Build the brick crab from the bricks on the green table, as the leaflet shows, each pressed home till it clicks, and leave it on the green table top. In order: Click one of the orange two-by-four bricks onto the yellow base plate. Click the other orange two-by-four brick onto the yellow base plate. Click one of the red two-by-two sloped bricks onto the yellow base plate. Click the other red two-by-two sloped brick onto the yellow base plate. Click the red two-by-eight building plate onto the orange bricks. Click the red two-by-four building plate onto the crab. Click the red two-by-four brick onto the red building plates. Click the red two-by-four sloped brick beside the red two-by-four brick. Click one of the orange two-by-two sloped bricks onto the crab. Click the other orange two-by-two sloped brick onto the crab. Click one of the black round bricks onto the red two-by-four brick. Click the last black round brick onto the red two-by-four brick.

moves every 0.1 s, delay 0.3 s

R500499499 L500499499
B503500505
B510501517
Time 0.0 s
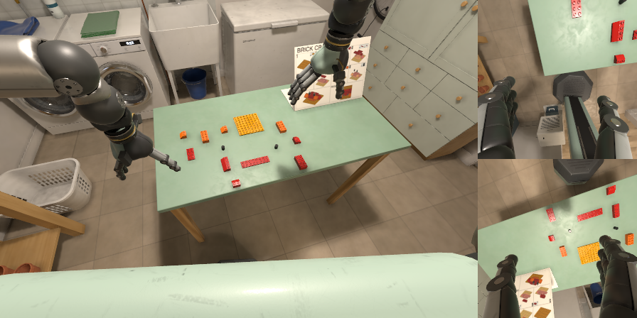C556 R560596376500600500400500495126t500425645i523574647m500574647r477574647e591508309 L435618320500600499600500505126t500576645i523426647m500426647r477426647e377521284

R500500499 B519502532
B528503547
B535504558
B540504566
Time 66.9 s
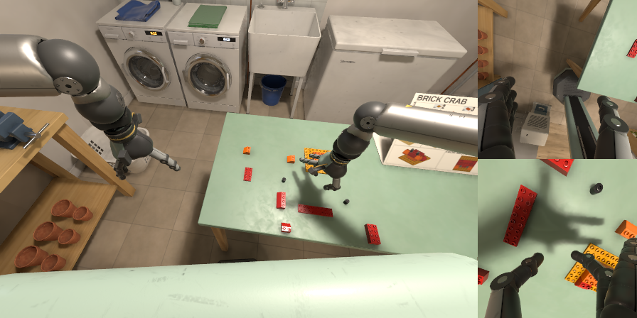C556 R576660331500600501454499589044t500468645i523601630m500530647r477603629e629558291 L435618320500600499600500505126t500576645i523426647m500426647r477426647e377521284

R459501454500471500500
R461503456500471500500e472505529
R464504459500471500500e467503532
R471506466499475500500e470506527
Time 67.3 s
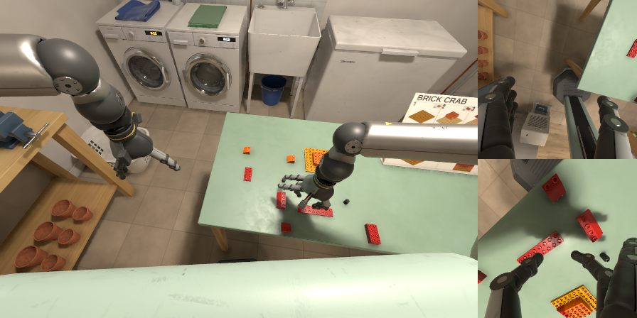C556 R558659311500600500421500561044t500468645i523601631m500530647r477603629e625560296 L435618320500600499600500505126t500576645i523426647m500426647r477426647e377521284

R479509475499480500500e476512518
R489510487500486501500e488510507
R497510495500492501500
R500506499500496500500
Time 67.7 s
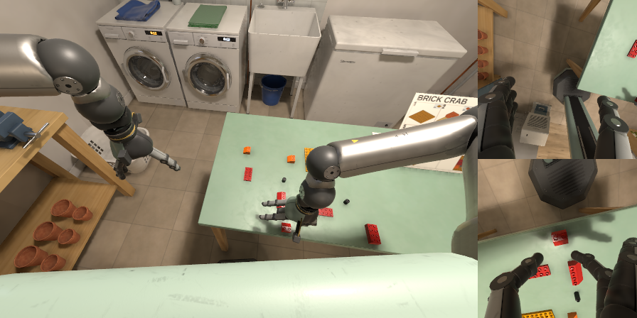C556 R545662296500600500403500525044t500468645i523601631m500530647r477603629e612563308 L435618320500600499600500505126t500576645i523426647m500426647r477426647e377521284

R501502499
hold
hold
hold
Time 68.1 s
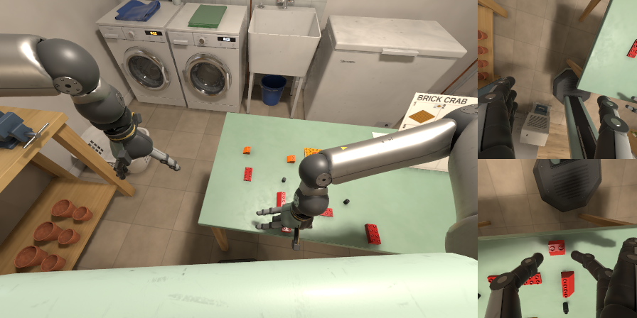C556 R543665294500600500401500514044t500468645i523601631m500530647r477603629e608566310 L435618320500600499600500505126t500576645i523426647m500426647r477426647e377521284

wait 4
R501500499
hold
R500500499
hold
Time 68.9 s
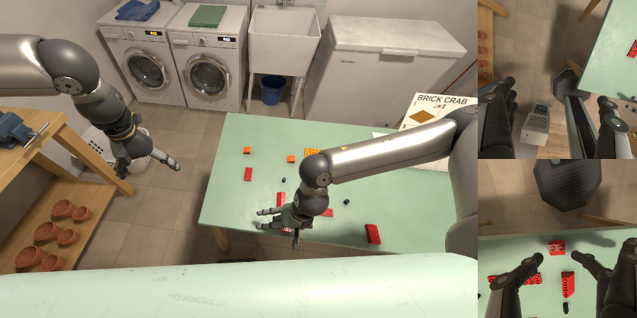C556 R543665294500600500401500514044t500468645i523601631m500530647r477603629e608566310 L435618320500600499600500505126t500576645i523426647m500426647r477426647e377521284

R500501500
R501506500
R501511500
R501513500500501500500
R500512500t500502500i500502498m500497500
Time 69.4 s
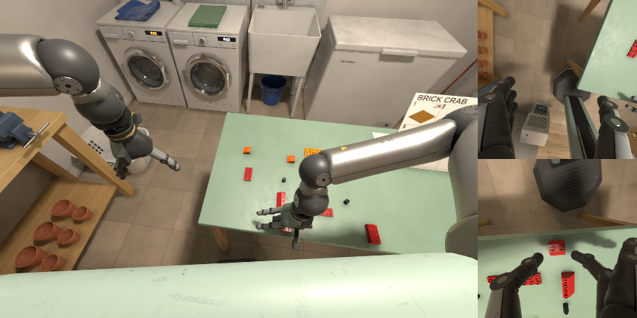C556 R543666294500600500401500514044t500468645i523601631m500530647r477603629e608566310 L435618320500600499600500505126t500576645i523426647m500426647r477426647e377521284

R500508499t500506500m500494500
R500504499t500509500m500491500
Rt500511500m500489500
Rt500502500m500497499
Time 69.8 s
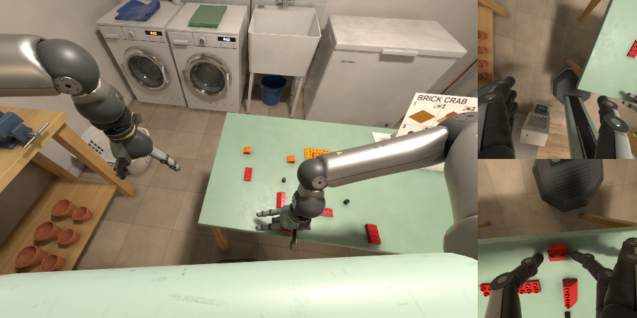C556 R543672294500600500401500515042t500469645i523601631m500529647r477603629e608570309 L435618320500600499600500505126t500576645i523426647m500426647r477426647e377521284

Rt500508497i500501499m500486495r500498501
Rt500518493i500498502m500472487r500496504
Rt500526488i500495504m500463480r500494505
Rt500525489i500493505m500464481r500494505
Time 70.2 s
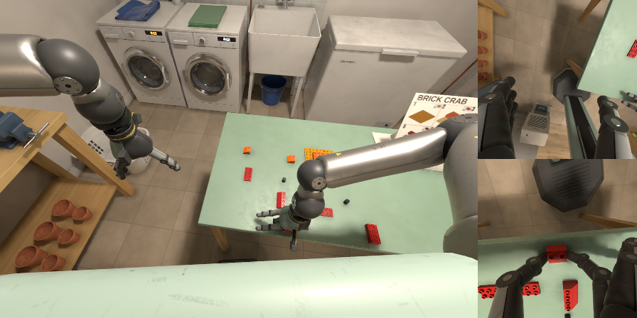C556 R543672294500600500401500515029t500475645i523600631m500522647r477602629e608570309 L435618320500600499600500505126t500576645i523426647m500426647r477426647e377521284

Rt500525489i500493505m500464481r500494505
Ri500493505r500494505
Ri500493504r500493505
Ri500493504
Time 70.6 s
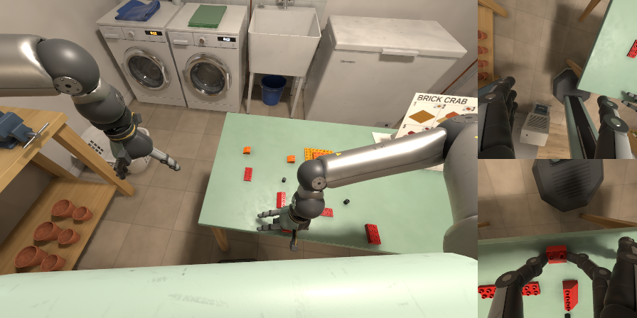C556 R543672294500600500401500515025t500477644i523594636m500520646r477596635e609570309 L435618320500600499600500505126t500576645i523426647m500426647r477426647e377521284

R500498499
R500493499i500494503r500497502
R502486503500498500500
R507480513500492500500i500495503r500497502
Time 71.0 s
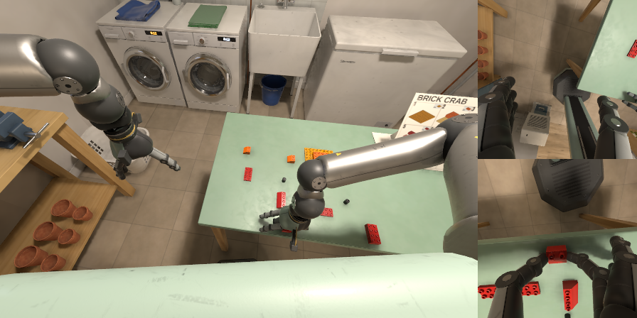C556 R543672294500600500401500515025t500477644i523586641m500520646r477589640e609570309 L435618320500600499600500505126t500576645i523426647m500426647r477426647e377521284

R514478525500485500500i500496502r500499501
R521480539500477500500e520472489
R526485550501471500500
R529489554501468500500i500499500r500502499
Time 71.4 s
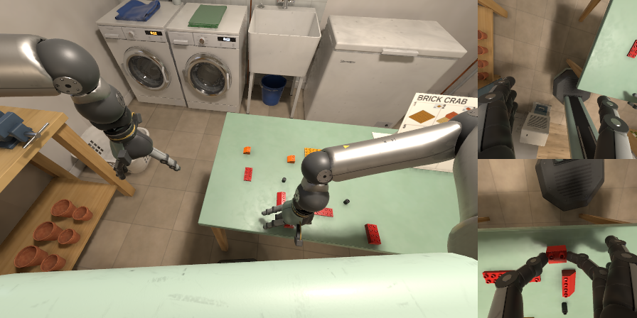C556 R545666298500600500400500507025t500477644i523581644m500520646r477587641e611566308 L435618320500600499600500505126t500576645i523426647m500426647r477426647e377521284

R529492554500467499500
R528494555500466499500
R528496556501465499500e496490504
R528498556501465500500e493489507
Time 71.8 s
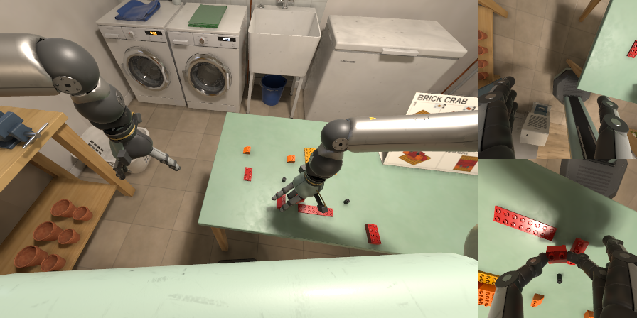C556 R556660320499600500407499464025t500477644i523578645m500520646r477587641e619556303 L435618320500600499600500505126t500576645i523426647m500426647r477426647e377521284

R527500552500466500500
R526500550501466499500
R524502547501466499500 L500499499
R518505536501472500500
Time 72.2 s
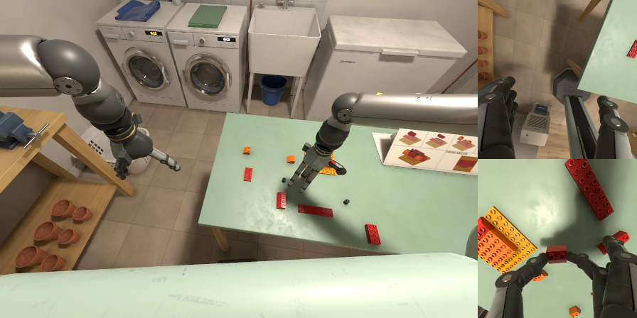C556 R568659344499600499436499423025t500477644i523578645m500520646r477587641e619551303 L435618320500600499600500505126t500576645i523426647m500426647r477426647e377520284

R512507523501479500500
R506508510501487499500
R501507502501493499500
hold
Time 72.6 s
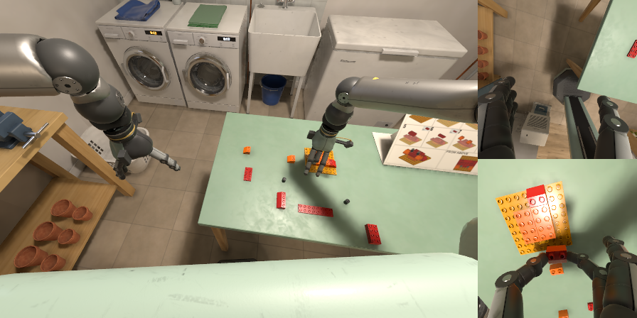C556 R577661362499600499476499403025t500477644i523578645m500520646r477587641e612550308 L435618320500600499600500505126t500576645i523426647m500426647r477426647e377521283

R500500498
R500500498500500500500
R500500499
hold
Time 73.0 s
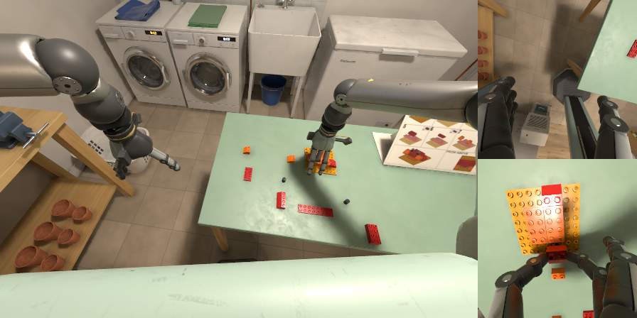C556 R578663364500600500486500401025t500477644i523578645m500520646r477587641e610551310 L435618320500600499600500505126t500576645i523426647m500426647r477426647e377521283

hold
R498501499
R497503500
R498506500
R499509500
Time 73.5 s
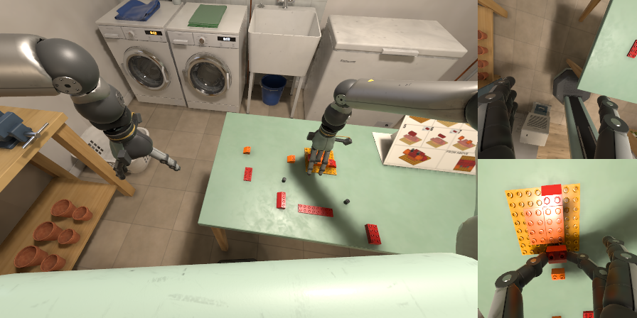C556 R578663364500600499486499401025t500477644i523578645m500520646r477587641e610552310 L435618320500600499600500505126t500576645i523426647m500426647r477426647e377521283

R500509499
R501507498
R502505498
R501503499
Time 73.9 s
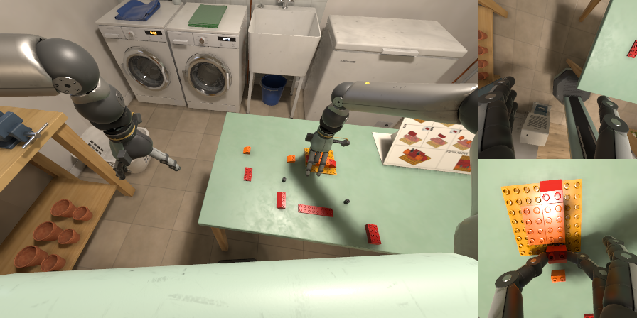C556 R578666365500600499486499401025t500477644i523578645m500520646r477587641e609553311 L435618320500600499600500505126t500576645i523426647m500426647r477426647e377521283

R500501499
R500501499
hold
hold
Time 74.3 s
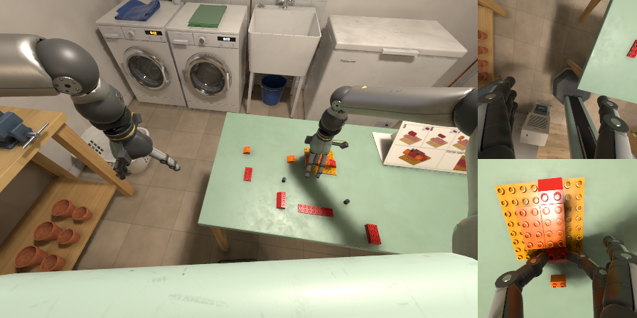C556 R578669364500600499486499401025t500477644i523578645m500520646r477587641e608555311 L435618320500600499600500505126t500576645i523426647m500426647r477426647e377521283

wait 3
R501499499
R502499499
R502500498
R501501498
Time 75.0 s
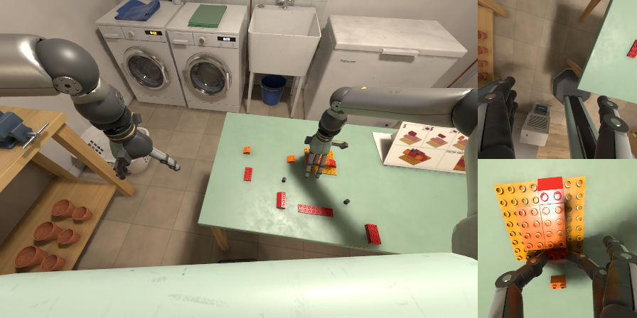C556 R578669364500600499486500401025t500477644i523578645m500520646r477587641e608555311 L435618320500600499600500505126t500576645i523426647m500426647r477426647e377521283

R500503499
R500505499
R500506499
R499508499
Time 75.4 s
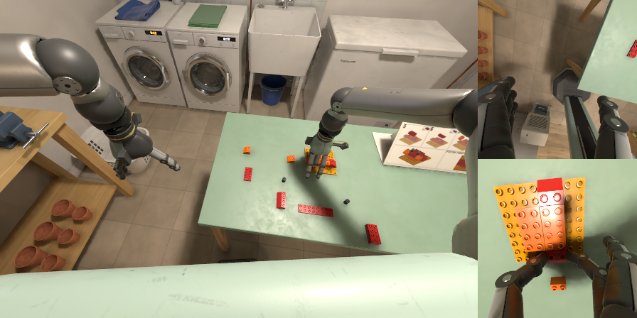C556 R579670364500600499486500401025t500477644i523578645m500520646r477587641e609555311 L435618320500600499600500505126t500576645i523426647m500426647r477426647e377521283

hold
hold
hold
R500502498t500518493m500471487r500501499
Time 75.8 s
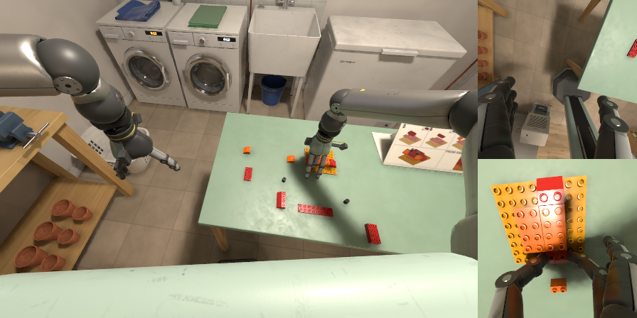C556 R579671365501600500486500401024t500478643i523578645m500520646r477587641e608556312 L435618320500600499600500505126t500576645i523426647m500426647r477426647e377521284

R500500499t500506498m500489497r500501500e497498502
R500499499t500499500m500500501
Rm500501500r500501499
R499499498
Rt500499500r500499501
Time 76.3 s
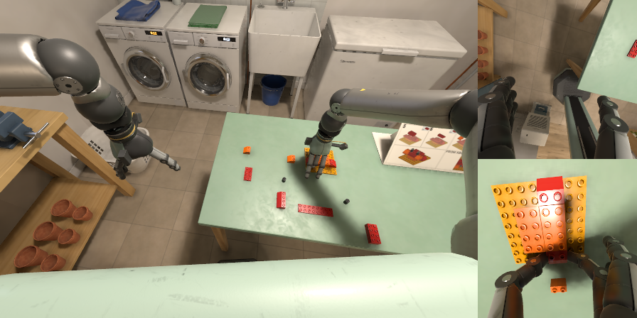C556 R579671365500600499486499401025t500477644i523578645m500521646r477586642e608556312 L435618320500600499600500505126t500576645i523426647m500426647r477426647e377521284

Rt500498500m500502500r500498502
Rt500497500m500503500r500499501
Rt500497500r500501500
R500493499t500498500i500503499m500502500r500503498
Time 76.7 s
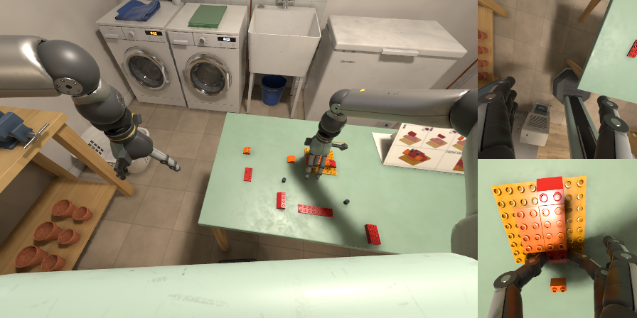C556 R579671364501600499486499401029t500475644i523578645m500523646r477587641e608556312 L435618320500600499600500505126t500576645i523426647m500426647r477426647e377521284

R500482499t500500499
R500475493500504500500t500499500i500512493m500503500r500506496
R499478481500511500500t500498501i500514492r500511492
R497483468500521500500t500497501i500517489r500509493
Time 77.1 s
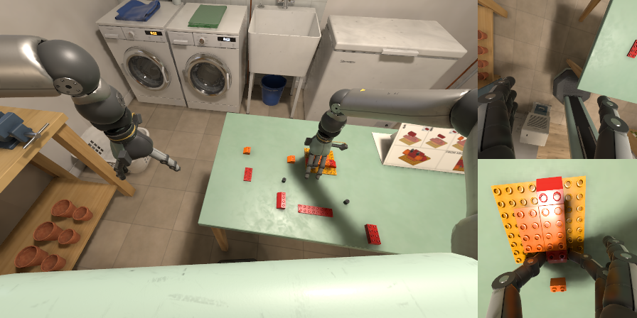C556 R578670364500600499486499401035t500473644i523578645m500525646r477587641e608555311 L435618320500600499600500505126t500576645i523426647m500426647r477426647e377521283

R495488456500530500500i500514490r500505496
R494492449500536501500i500509493r500504497e525501478
R494495447499539501500m500501500r500505496e523502476
R494497447499540501500i500503498e520505477
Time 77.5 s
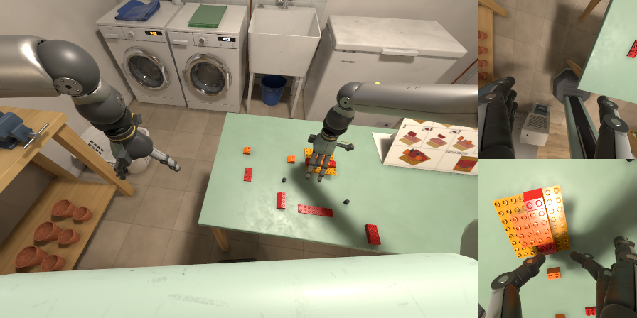C556 R578662357500600500469500405039t500471644i523593637m500528646r477594636e615551306 L435618320500600499600500505126t500576645i523426647m500426647r477426647e377521283

R494499447499541500500r500504497e516506480
R494502448499541500500r500504497e514507481
R495504451500541501500i500501499r500504497e513509480
R496506460500537501500r500504496e508506486
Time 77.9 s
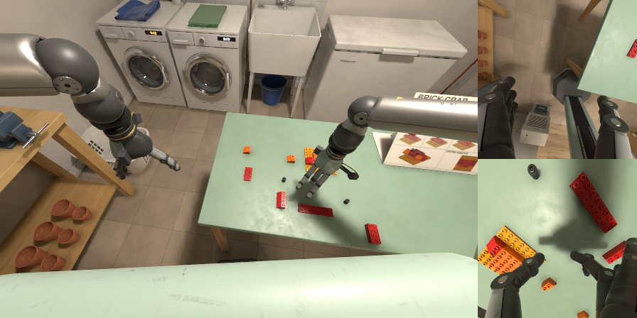C556 R575659335500600500423500436040t500470644i523602630m500529646r477597635e626552295 L435618320500600499600500505126t500576645i523426647m500426647r477426647e377521284

R497511472499531500500
R497512484499522500500
R498510494500512501500
R500506498500506500500
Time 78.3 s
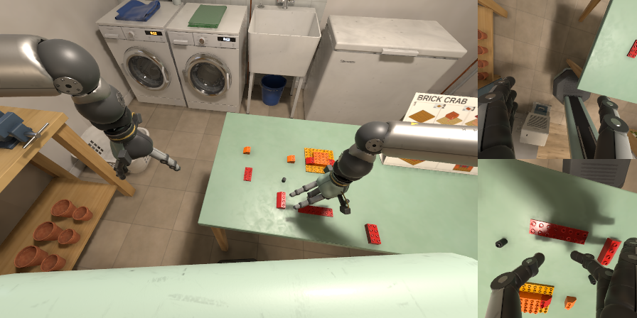C556 R573660315499600500400499490041t500470644i523601630m500529646r477600631e632555287 L435618320500600499600500505126t500576645i523426647m500426647r477426647e377521284

hold
hold
R499499499
hold
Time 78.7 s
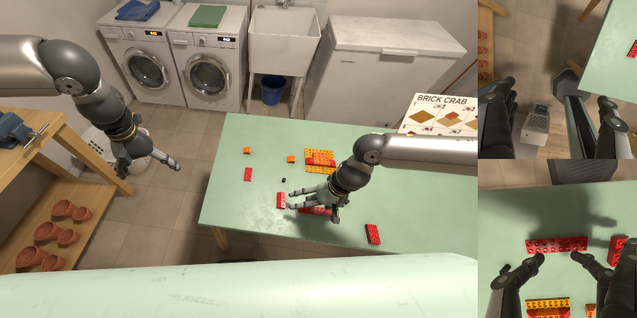C556 R573665311500600500401500513041t500470644i523601630m500529646r477602629e632558286 L435618320500600499600500505126t500576645i523426647m500426647r477426647e377521284

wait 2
R499505499500501500500
R499511499
R499513499
R499513499t500501500i500501499m500499500
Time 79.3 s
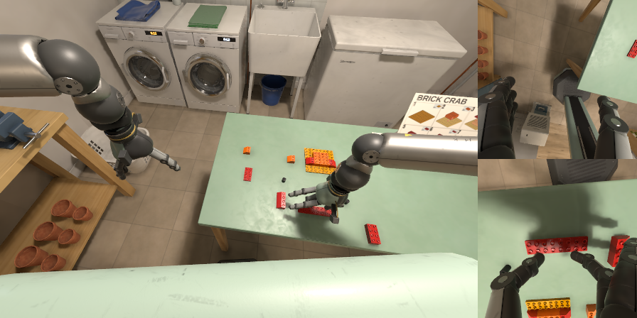C556 R573665311500600500401500513041t500470644i523601630m500529646r477602629e632558287 L435618320500600499600500505126t500576645i523426647m500426647r477426647e377521284

R499509499t500504500m500495500
R500505499t500508500m500492500
Rt500504500m500496500
Rt500501500m500498500
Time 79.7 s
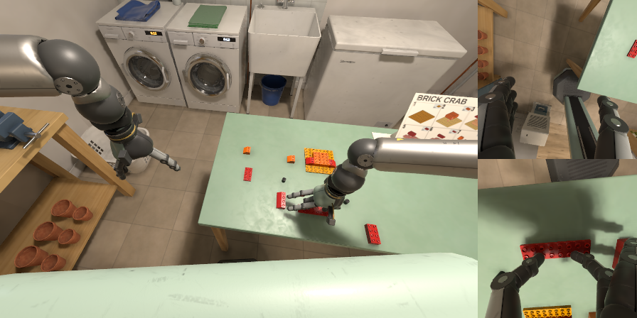C556 R572671311500600499401500514041t500470644i523601630m500529646r477602629e631560288 L435618320500600499600500505126t500576645i523426647m500426647r477426647e377521284

Rt500504499i500500499m500492498r500497503
Rt500508498i500497503m500486496r500495505
Rt500510497i500494505m500483494r500494505
Ri500493505m500484495r500494505
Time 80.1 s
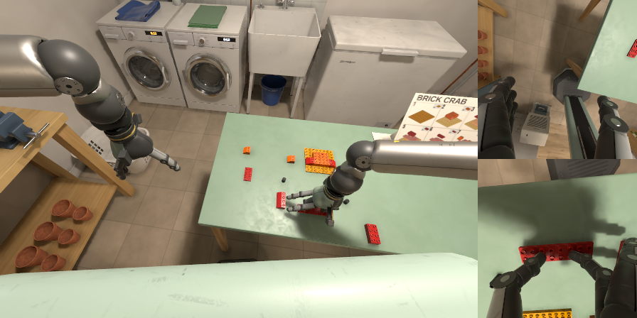C556 R572672311500600500401500514035t500473645i523601631m500526647r477602629e631561289 L435618320500600499600500505126t500576645i523426647m500426647r477426647e377521284

R500499499i500493505r500494505
R500495499r500493505
R501488500t500508498i500493504m500486496
R503479509t500505499i500494504m500491498r500494504
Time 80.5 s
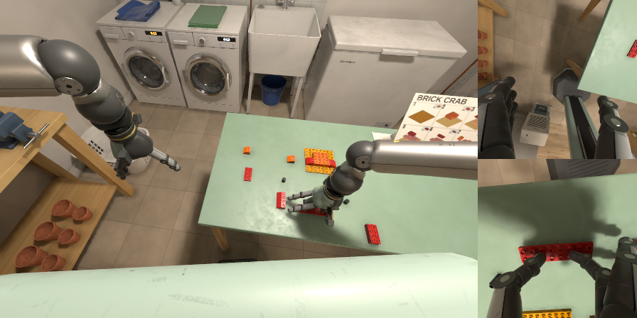C556 R572672311500600500401500514035t500473645i523594637m500526647r477596635e631561289 L435618320500600499600500505126t500576645i523426647m500426647r477426647e377521284

R507473521t500504499m500493498r500496503
R512475537i500497501
R515480550i500500499r500499500e493488512
R517486557i500501499r500504497e488490518
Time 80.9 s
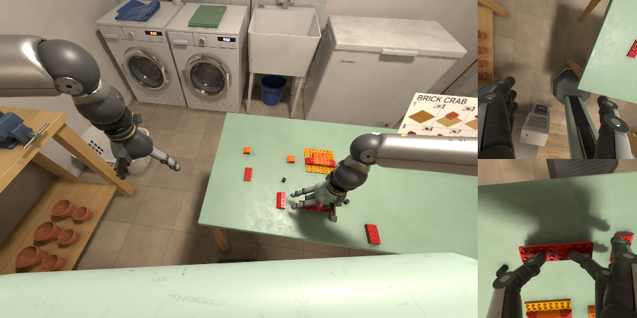C556 R573666314500600500401500514035t500473645i523587641m500526647r477589640e631559288 L435618320500600499600500505126t500576645i523426647m500426647r477426647e377521284

R518490559i500499500e485493521
R518494558e482496523
R517496557e478498525
R516498554e475500526
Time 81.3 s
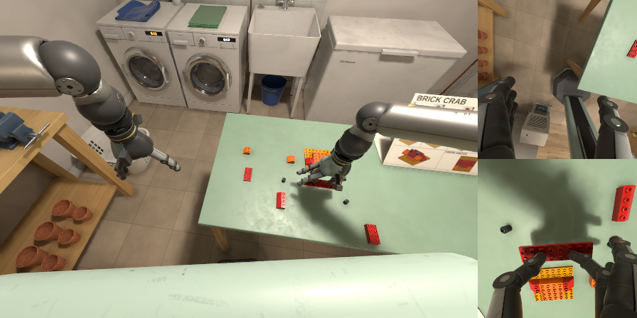C556 R580659336499600499401500514035t500473645i523586641m500526647r477587642e629554291 L435619320500600499600500505126t500576645i523426647m500426647r477426647e377521284

R515501550m500492498e472500527
R513506540t500505498i500499501m500491497r500503498
R509508529t500507498i500497502m500489497r500502499
R504509513t500508498i500496502m500487496r500501499
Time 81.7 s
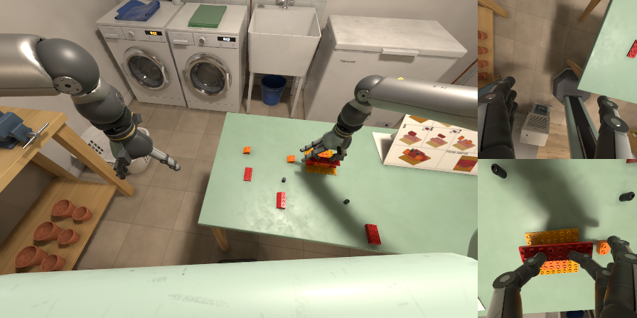C556 R587657360499600499401499514035t500473645i523583642m500526647r477588640e620552301 L435618320500600499600500505126t500576645i523426647m500426647r477426647e377521284

R501506503t500507498i500496502m500489497
R500504498t500506499i500497501m500491498r500499500
Rt500504499i500500501m500494498r500498501
Ri500502499r500497502
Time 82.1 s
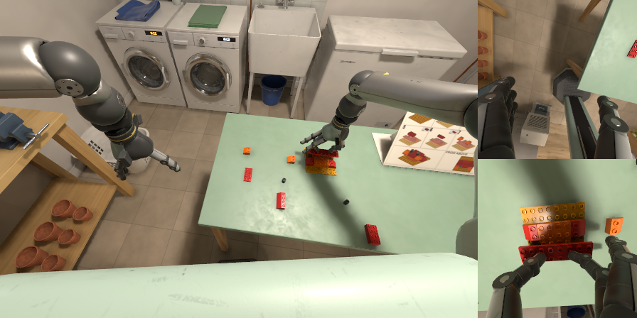C556 R590661371500600499401500514035t500472645i523580644m500525646r477589640e612555308 L435619320500600499600500505126t500576645i523426647m500426647r477426647e377521283

Ri500504498r500497502
R500499499r500498501
Ri500503498r500500499
hold
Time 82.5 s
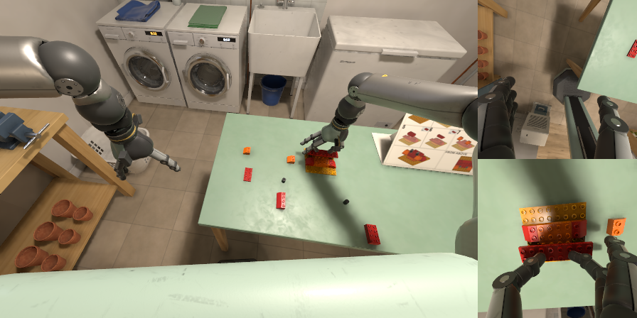C556 R590662371500600500401500514035t500472645i523580644m500525646r477587641e612556309 L435619320500600499600500505126t500576645i523426647m500426647r477426647e377521284

Rr500499500
hold
hold
R499501499500499500500
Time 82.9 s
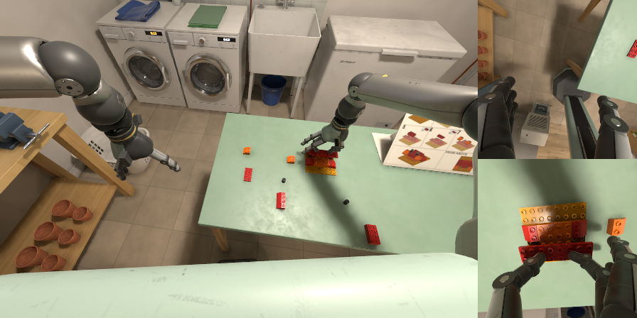C556 R590662371500600500401500514035t500472645i523584642m500525646r477585641e612556309 L435619320500600499600500505126t500576645i523426647m500426647r477426647e377521284

R499503498
R499504498500499500500
R500503499
R500501499
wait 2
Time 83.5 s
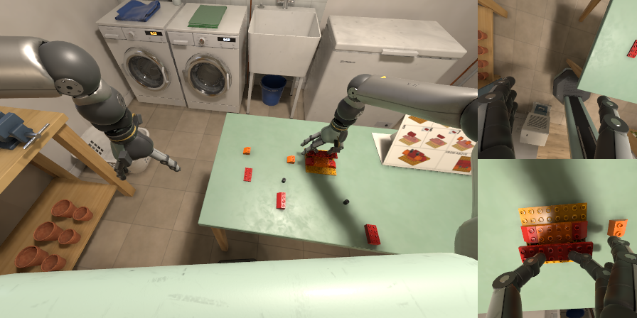C556 R590664371500600500401500513035t500472645i523584642m500525646r477585642e611556309 L435619320500600499600500505126t500576645i523426647m500426647r477426647e377521284

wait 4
R500501499
R500504498501500499500
R499507498
R500510498
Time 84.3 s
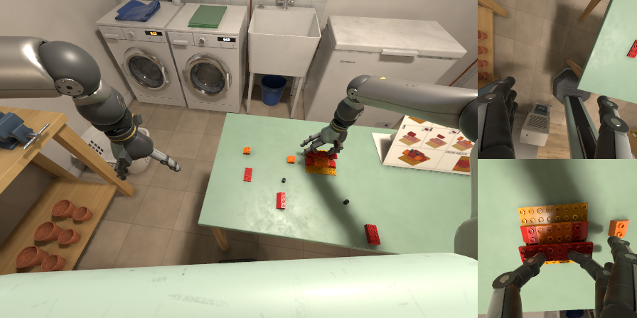C556 R590664371500600500401500513035t500472645i523584642m500525646r477585642e611557309 L435619320500600499600500505126t500576645i523426647m500426647r477426647e377521284

R500514498t500505499m500492498r500499501
R500517498t500507499i500497502m500490498r500496502
R500515498t500508499i500496502m500489498r500495503
Rt500509498i500496502m500487497r500495502
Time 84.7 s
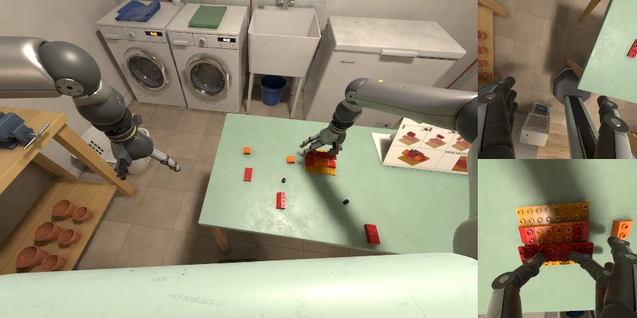C556 R590666372501600501401501513036t500472644i523584642m500525645r477585642e611558310 L435619320500600500600500505126t500576645i523426647m500426647r477426647e377521284

Rt500511498i500497502m500486497
Ri500498501m500485497r500498501
R501513498
R501507498t500508499i500505497m500490498r500506497
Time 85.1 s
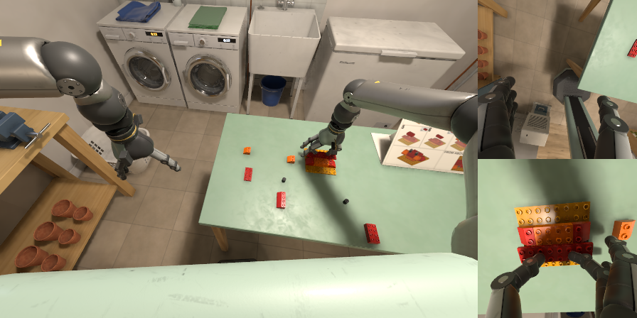C556 R591667372502600501401502513036t500471644i523580644m500525645r477580644e611559311 L436619321500600500600500505126t500576645i523426647m500426647r477426647e378521286

R501500498t500503500i500515491m500498500r500516491
R501497498t500499501i500517490m500503501r500518489
R501496498i500514491m500504501
Rt500498501i500510492m500504501r500511491
Rt500498501i500508493m500502501
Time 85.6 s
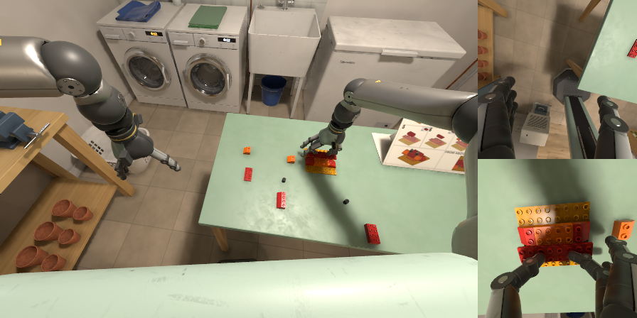C556 R590666371502600500401501513036t500471644i523584642m500525645r477584642e611558310 L435619321500600499600500505126t500576645i523426647m500426647r477426647e377521285

Ri500506495
R499499499i500503498
hold
Ri500501500
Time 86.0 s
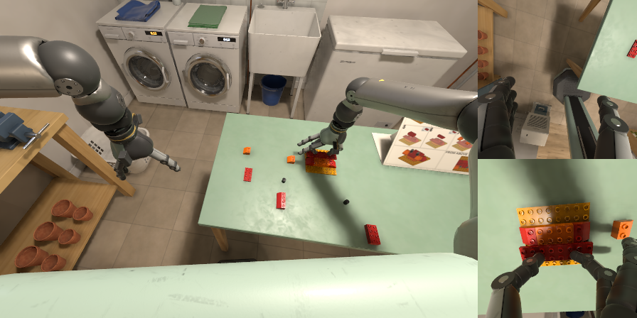C556 R590666371501600501401501513041t500470645i523599632m500529647r477600631e611558309 L435619320500600499600500505126t500576645i523426647m500426647r477426647e377521284

R500496499
R500491498t500501500
R492488497500497500500t500498500m500503500
R479488493500492500500
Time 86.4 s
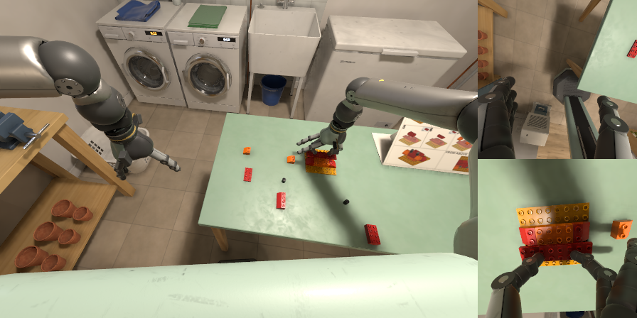C556 R590666371501600500401500513041t500469645i523603629m500529647r477602629e611558309 L435619320500600499600500505126t500576645i523426647m500426647r477426647e377521284

R464490490500485500500
R453493487500478500500e487492510
R447496486500474500500
R445496485500472500500
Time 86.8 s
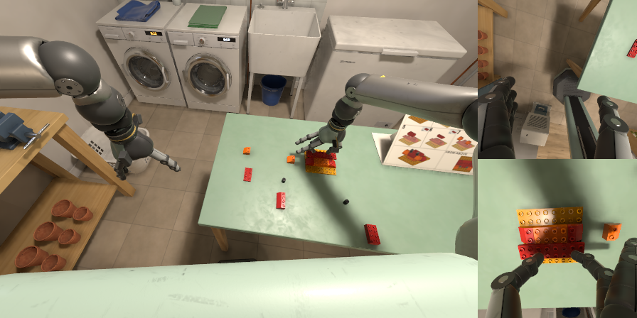C556 R586662370500600501400500508044t500469645i523602630m500530647r477602629e612556309 L435619320500600499600500505126t500576645i523426647m500426647r477426647e376521284

R446497485500472500500
R446498485499471500500
R447499485499471500500
R445500484500471500500e465497517
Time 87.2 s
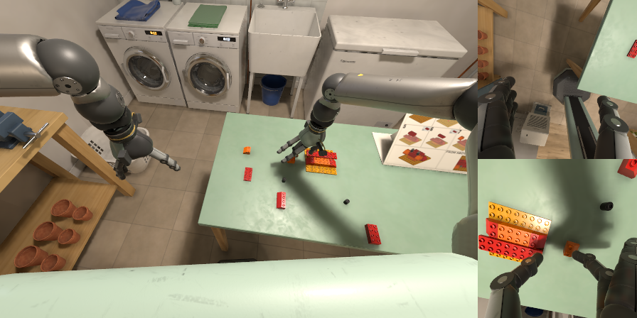C556 R565659364500600501404500471046t500468645i523602630m500531647r477602629e606552313 L435618320500600499600500505126t500576645i523426647m500426647r477426647e377521283

R447501485500472500500e462496516
R446501485500471501500
R447502485500471501500
R450503485500471500500
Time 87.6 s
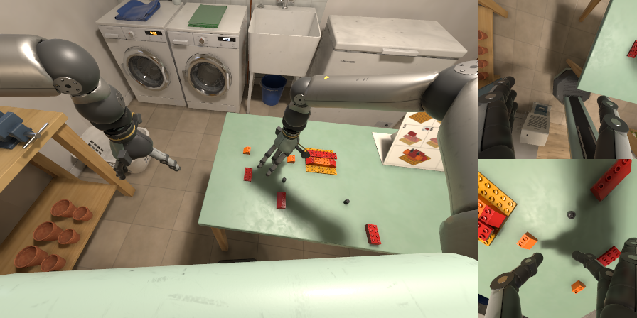C556 R541659358500600500426500433046t500468645i523602630m500531647r477602629e593551320 L435618320500600499600500505126t500576645i523426647m500426647r477426647e377521283

R459506488500474500500
R473510492500479500500
R485511495500485500500
R495509497500491501500
